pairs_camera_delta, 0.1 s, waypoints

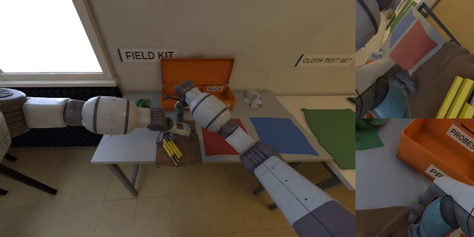R 14 17 839, -1 93 37, -1 -37 93, 5, tips 22 45 153, 30 70 155, 6 71 155. L 19 110 747, -4 45 89, -99 12 -10, 69, tips 21 -14 153, 30 -103 155, 6 -104 155. Base. Head 0 45. Camera 1449, 0 -71 -71

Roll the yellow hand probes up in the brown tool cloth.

R: position x=+1 y=+4 z=+3 rotation rx=-0.2 ry=+0.3 rz=-0.2 grip=+6 thumb thumb_x=+0 thumb_y=+0 thumb_z=-1 index index_x=+0 index_y=+10 index_z=+1 | L: position x=+0 y=+2 z=-2 rotation rx=-0.2 ry=-0.3 rz=-0.3 grip=+1 thumb thumb_x=+1 thumb_y=+1 thumb_z=+0 index index_x=+0 index_y=+1 index_z=+0 middle middle_x=+1 middle_y=-1 middle_z=+0 | base forward=+0 left=+0 turn_left=+0.0 | head pan=+0.2 tilt=-0.5
